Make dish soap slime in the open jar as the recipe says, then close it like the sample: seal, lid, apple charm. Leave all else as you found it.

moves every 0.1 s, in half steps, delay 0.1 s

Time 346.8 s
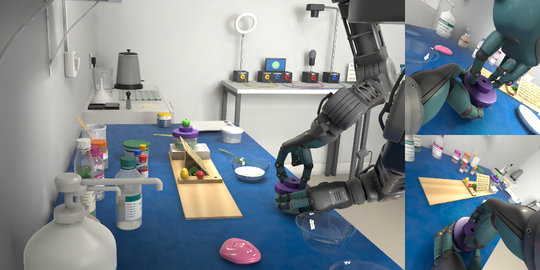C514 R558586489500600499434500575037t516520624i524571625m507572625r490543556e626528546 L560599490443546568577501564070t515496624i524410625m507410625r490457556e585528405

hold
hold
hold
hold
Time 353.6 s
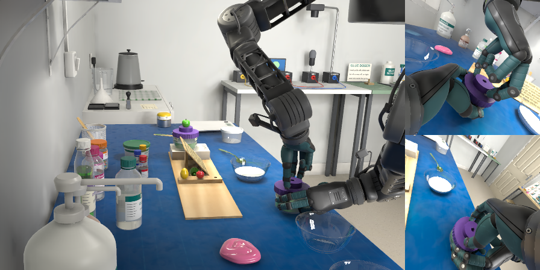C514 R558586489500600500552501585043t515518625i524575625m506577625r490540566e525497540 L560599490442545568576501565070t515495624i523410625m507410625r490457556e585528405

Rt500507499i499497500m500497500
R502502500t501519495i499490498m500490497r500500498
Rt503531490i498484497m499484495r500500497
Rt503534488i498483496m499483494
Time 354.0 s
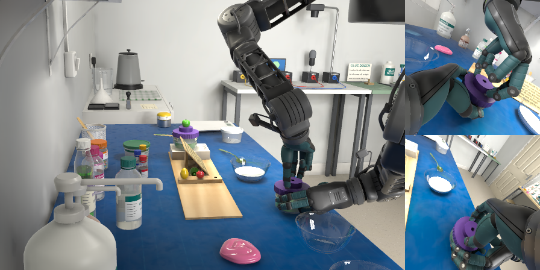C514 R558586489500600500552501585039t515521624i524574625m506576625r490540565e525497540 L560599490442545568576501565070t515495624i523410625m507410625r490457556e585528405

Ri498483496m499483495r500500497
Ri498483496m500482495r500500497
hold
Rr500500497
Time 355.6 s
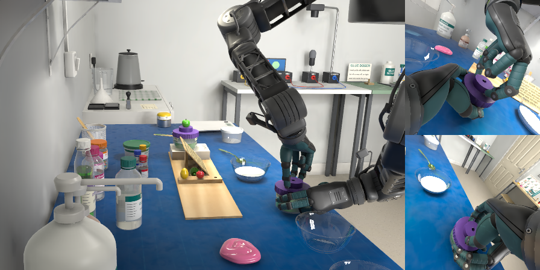C514 R558586489499600500569501572037t512522624i525572625m507576625r490542556e525499547 L560599490442545568576501565070t515496624i524410625m507410625r490457556e585528405

R504504501500592500500
R502504499498592500500t512533489r500501499
R502504499498572500500t516533489m498481493
R500502498500548500500
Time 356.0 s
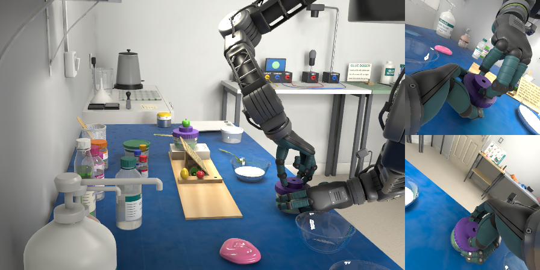C514 R558586490500600500598500519036t508522624i525571625m507576625r490543556e528500563 L560599490443546568577501564070t515496624i524410625m507410625r490457556e585527405

R501502496500536500500t515534489m498481494e505500530
R500502498500536500500
R500502498498534500500t517534489
R500502498498534500500
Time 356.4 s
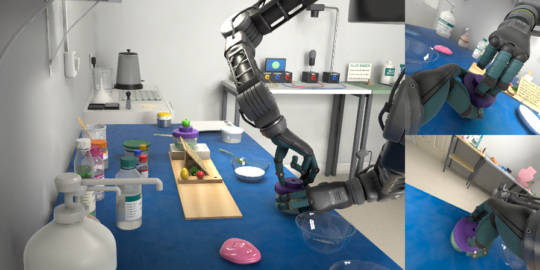C514 R559586490500600500600500497036t511522624i525572625m507575625r490543555e529500567 L560599490443546568577501564070t515496624i524410625m507410625r490457556e585528405

R500502500500534500500
R500502500500534500500
R500502500500532500500
R500502500500532500500
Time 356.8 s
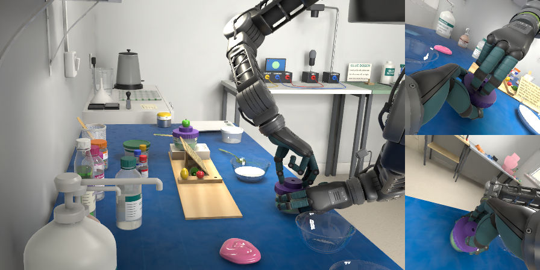C514 R559586490500600500596500472037t512521624i525572625m507575625r490543555e532501575 L560599490443546568577501564070t515496624i524410625m507410625r490457556e585528405

R498502500500534500500
R498502500500534500500
R500502500500534500500
R500502500500534500500t508534488i497484496m499484495
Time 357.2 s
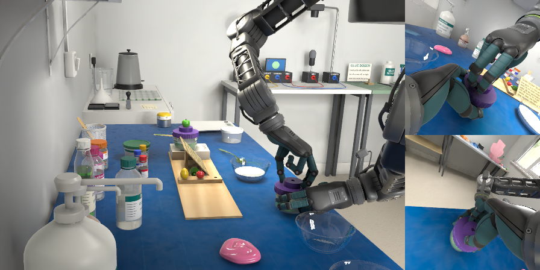C514 R559586490500600500589500454037t516521624i525572625m506574625r490543555e535501579 L560599490443546568577501564070t515495624i524410625m507410625r490457556e585528405

R500502500500532500500e513496526
R500502502500532502500
R498502500500534502500
R498502500500538500500
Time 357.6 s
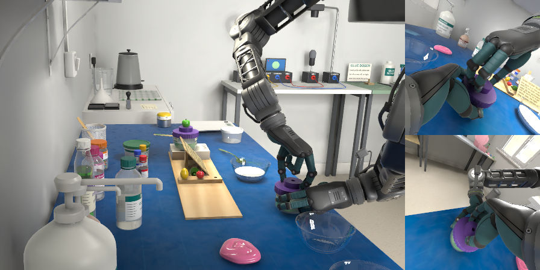C514 R559586490499600500575501434037t513522624i524572625m506575625r490543555e538501586 L560599490443546568577501564070t515496624i524410625m507410625r490457556e585527405

R498504500500558500500t513534488m499482494
R500504500500576502500
R501502502500568502500
R500502502500548500500
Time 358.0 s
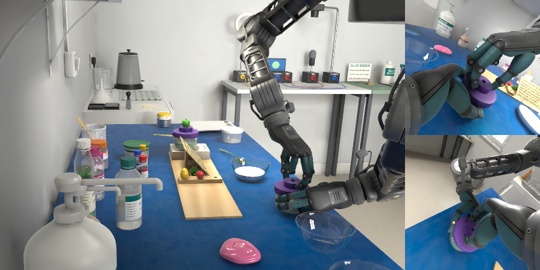C514 R560586489500600500541500409037t515522624i524572625m506575625r490543555e547503594 L560599490443546568577501564070t514496624i524410625m507410625r490457556e585528405

R498504500500536500500
R500504500500532500500
R501502502502532500500t505534488m500485495
R501504502502536500500
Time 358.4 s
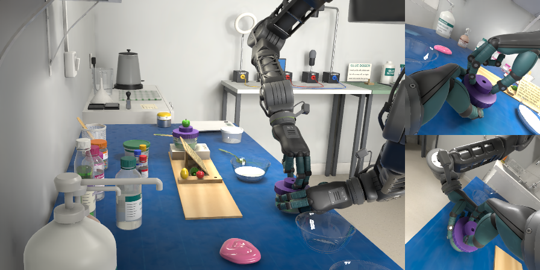C514 R559586489501600500517500402036t518522624i524572625m505574625r490543555e555506597 L560599490443546568577501564070t515496624i524410625m507410625r490457556e585528405

R504504501501556502500
R504504501501576502500
R502504500500568500500
R498504501502548500500t514533488m499482494
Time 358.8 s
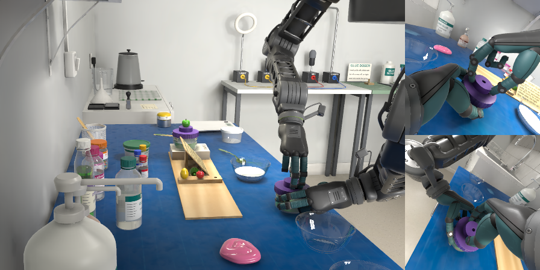C514 R560586489500600500476500403036t512522624i524572625m506576625r490543555e572513600 L560599490443546568577500564070t515496624i524410625m507410625r490457556e585528405

R498504501502536500500
R500504500501534502500
R502504500501532502500
R502504500502532500500
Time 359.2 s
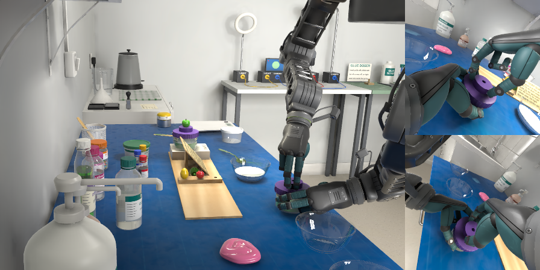C514 R559586489500600499453500412036t514522624i524572625m506575625r490543555e582516599 L560599490443546568577501564070t515496624i524410625m507410625r490457556e585528405

R500504500502534500500e538516486
R500504500502534500500
R502504500502534499500
R504502501502532499500t507533489i497482496m500483495
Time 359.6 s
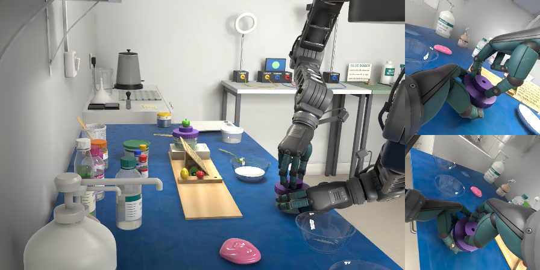C514 R559586489500600499434499425037t517522624i524573625m506575625r490543555e590519596 L560599490443546568577501564070t515496624i524411625m507410625r490457556e585528405

R504504499502532500500
R502504499502532500500
R502504500502534499500
R502504500502536499500
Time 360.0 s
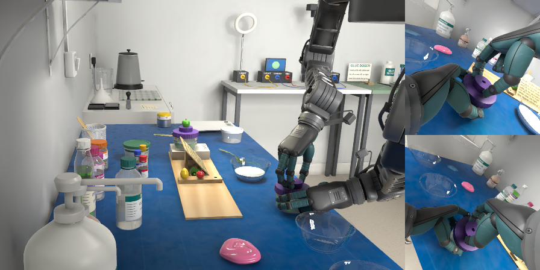C514 R559586489500600499421499439037t514522624i524572625m506575625r490543555e596521593 L560599490443546568577501564070t515496624i524411625m507411625r490457556e585528405

R502504500502530500500t512533488
R501504502502520500500
R501504502502516499500
R501504502502514499500t514534488
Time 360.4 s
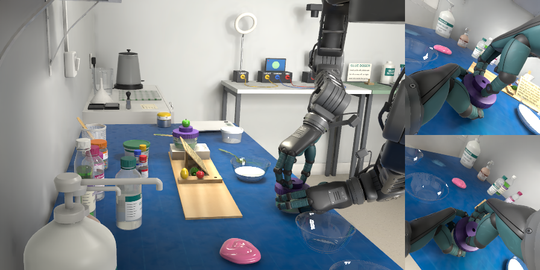C514 R559586489499600499410499456037t513522624i524572625m507575625r490543555e603524588 L560599490443546568577501564070t515496624i524411625m507411625r490457556e585528405

R504504499502514499500
R504504499502514499500
R504504499502522499500t508533488i498482495
R504504499500532498500e526512469
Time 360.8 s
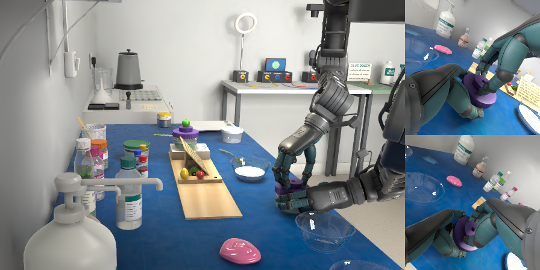C514 R559586489499600500406499465037t517522624i524573625m506575625r490543555e606525585 L560599490443546568577501564070t515496624i524411625m507411625r490457556e585528405

R504504499500538498500
R504504499502538499500
R504504499502538499500
R502504499502536499500
